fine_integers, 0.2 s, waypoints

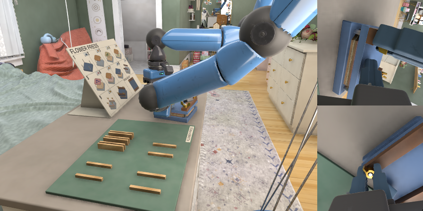R 569 -115 70, 1 0 -100, -62 -78 0, 14. L 519 -104 59, -4 -90 -43, -2 -43 90, 0. Base. Camera 354 680 362, 24 -90 -36, -97 -25 -2
56896,-11456,6971,-29659,10354,-194,1427,51864,-10351,5895,20146,-452,-294,0,0,0,0

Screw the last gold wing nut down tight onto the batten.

56849,-11514,6945,-29616,10614,-6,448,51847,-10391,4332,20552,-411,-214,45,8,-12,-1
